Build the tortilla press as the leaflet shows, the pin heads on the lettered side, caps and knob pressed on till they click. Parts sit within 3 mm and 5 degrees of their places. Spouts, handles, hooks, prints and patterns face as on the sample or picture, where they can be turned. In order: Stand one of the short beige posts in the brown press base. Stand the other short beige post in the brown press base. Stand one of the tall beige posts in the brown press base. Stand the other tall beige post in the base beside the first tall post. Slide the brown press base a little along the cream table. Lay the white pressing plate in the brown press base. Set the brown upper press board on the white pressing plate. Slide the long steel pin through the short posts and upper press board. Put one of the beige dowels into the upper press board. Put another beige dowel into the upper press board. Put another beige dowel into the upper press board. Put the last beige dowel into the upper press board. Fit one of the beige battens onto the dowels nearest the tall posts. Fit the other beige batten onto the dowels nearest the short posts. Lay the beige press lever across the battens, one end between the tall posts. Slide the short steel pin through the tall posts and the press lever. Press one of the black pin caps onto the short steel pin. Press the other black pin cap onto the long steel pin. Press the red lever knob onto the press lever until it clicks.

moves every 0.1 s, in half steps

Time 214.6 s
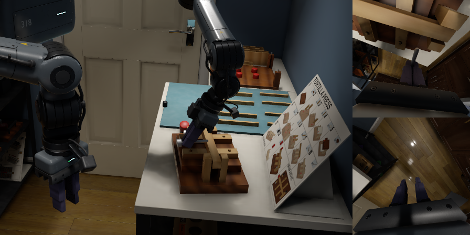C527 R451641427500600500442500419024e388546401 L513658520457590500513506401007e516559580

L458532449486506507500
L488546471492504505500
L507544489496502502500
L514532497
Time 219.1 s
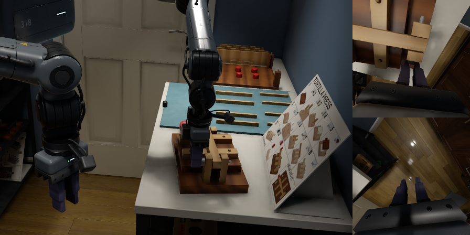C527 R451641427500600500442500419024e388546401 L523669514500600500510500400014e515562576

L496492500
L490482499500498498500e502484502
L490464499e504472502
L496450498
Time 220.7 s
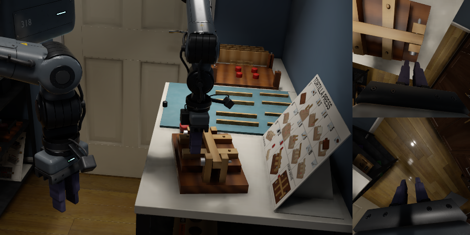C527 R451641427500600500442500419024e388546401 L521657513500600500511500401014e516554578

hold
B499502500
B493507500
B484514500
B476521500
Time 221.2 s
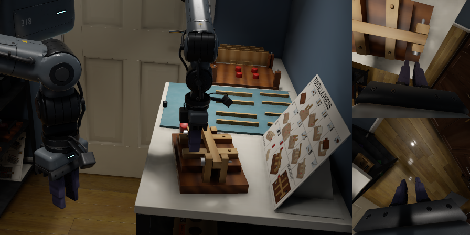C527 R449641431500600500442500419024e386546405 L520657517501600500511500401014e515554582

L498502504 B469528500
B462533500
B457537501
B454541501
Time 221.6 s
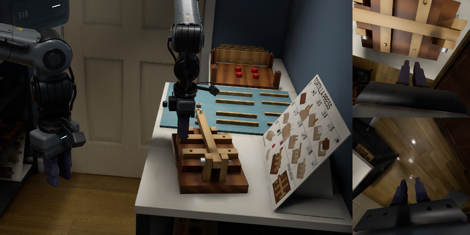C527 R441641451500600500442500419024e378546425 L511657537500600500511500401014e506554602

B453543500
B452543500
B452543500
B454541500
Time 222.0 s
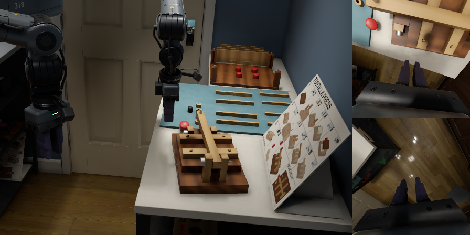C527 R430641478500600500442500419024e368546451 L501657564500600500511500401014e496554629

B458537500
B462533500
B468528500
B475522500
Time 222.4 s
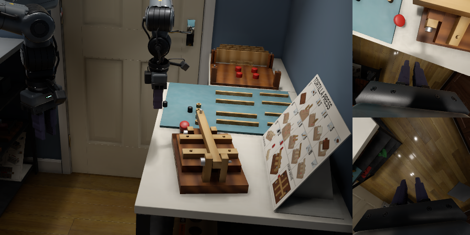C527 R421641499500600500442500419024e359546472 L492658586500600500511500401014e487554650

B483515500
B492508500
hold
hold
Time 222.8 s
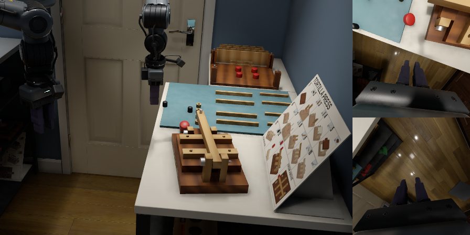C527 R419641505500600500442500419024e356546478 L490657591501600500511500401014e484554656

hold
hold
hold
hold
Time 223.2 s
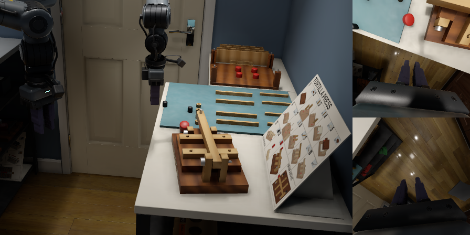C527 R419641504500600500442500419024e357546478 L490657591500600500511500401014e485554656

L502500504500494498500
L507500508498488496530
L511500513498478494500
L513500517495470492500
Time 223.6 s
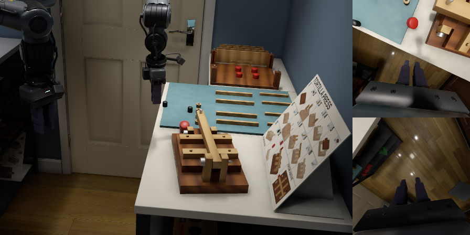C527 R419641504500600500442500419024e356546478 L491657593503600499520499402014e485555658

L515498519495466492500
L516498521495466492500
L516500521493466490500
L516500521493464490500
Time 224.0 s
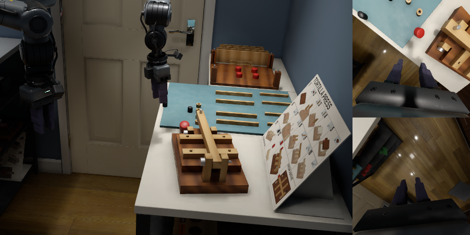C527 R419641504500600500442500419024e356546478 L495657598511599496548491413044e486556665

L516500521491464493500
L516498521491466493500
L516498521491466493500
L516500521491466493500e500502526
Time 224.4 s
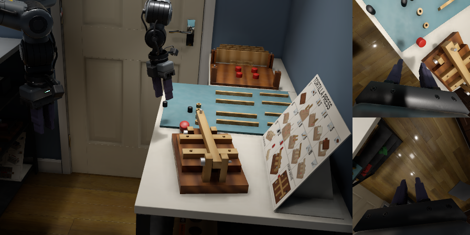C527 R419641504500600500442500419024e356546478 L498657602518598494566484427044e486558672

L516500521489466493500e500498530
L516498521489466493500
L518498523489466493500
L516500521487466493500
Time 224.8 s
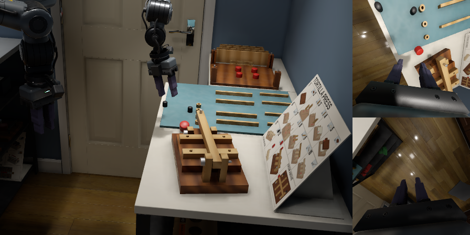C527 R419641504500600500442500419024e356546478 L502657607526596491583473452044e486558679

L516500521487466493500
L516498521485468493500
L515498519486468495500
L516500521486466495500
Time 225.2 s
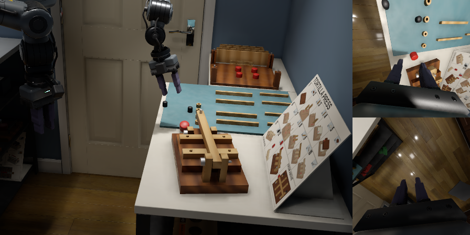C527 R419641505500600500442500419024e356546478 L505656612533594489591465478044e485560686

L516500521486466495500
L516498523484468495500
L516498521483468493500
L516498521483468493500
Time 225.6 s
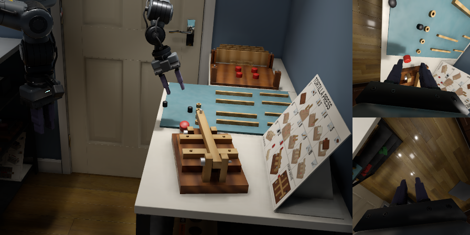C527 R419641505500600500442500419024e356546478 L508656616539591487592461502044e483563694

L518498521482470495500e490500531
L516498521482470495500
L516498521482470495500
L516498521480470497500
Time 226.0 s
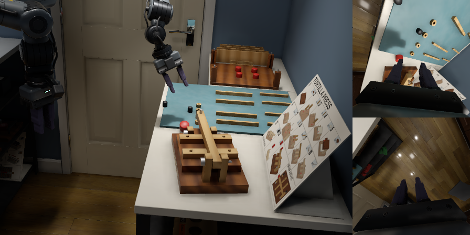C527 R419641504500600500442500419024e356546478 L512656621547587484586460533044e481563701

L516498521480470497500
L516498521480470495500
L516498521478470496500
L516498521478470496500
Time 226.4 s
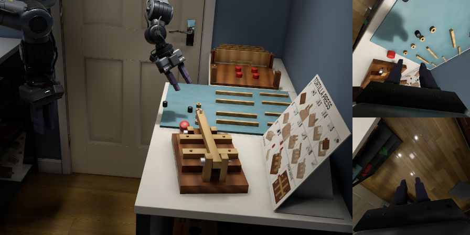C527 R419641504500600500442500419024e356546478 L516655626553583482574465558044e478565708

L516498521478472498500
L516498521478472498500
L516498521476472498500
L516498521476472496500e484500529
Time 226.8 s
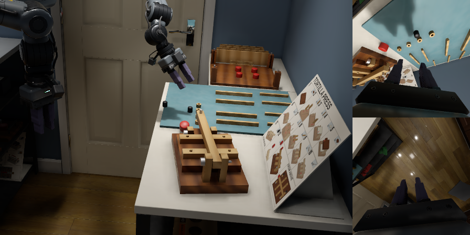C527 R419641504500600500442500419024e356546478 L519655630558579480560475576044e474567715

L516498523476474496500
L515496519476474498500
L514498521474474498500
L513502519474476498500
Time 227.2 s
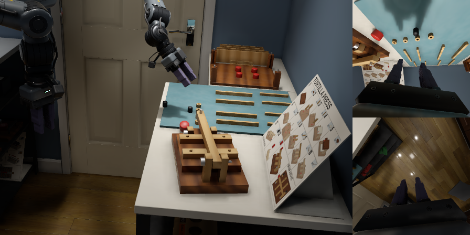C527 R419641504500600500442500419024e356546478 L523654635565573477540492591044e470568721

L511522517480482499500
L509542509488488499500
L502546504494494498500
L500536502
